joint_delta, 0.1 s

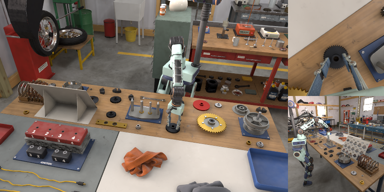R joints -14 53 13 78 -14 50 30, 581 214 37, 0 -1 -100, 0 -100 1, 51. Torso joints 376. Base. Camera 1726 580 1111, -72 -38 -58, -48 87 3

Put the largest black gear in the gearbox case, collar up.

R500502499501500497501500
